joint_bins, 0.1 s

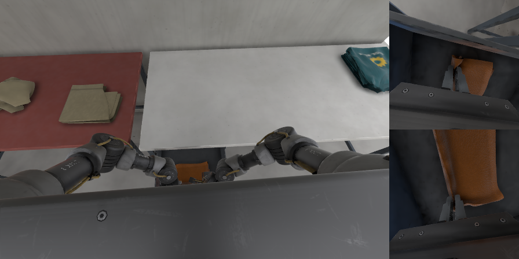R joints 39 13 -122 85 -22 -48 53, 255 -64 686, 15 15 -98, 99 -2 15, 7. L joints 42 5 -124 80 -50 -51 76, 260 115 685, 15 14 -98, 99 -2 15, 7. Torso joints 905. Base. Camera 114 -5 1582, 47 -4 -88, -7 -100 0

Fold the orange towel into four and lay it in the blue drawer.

128 128 129 126 126 131 128 10 128 128 128 127 128 130 127 9 128 128 128 128
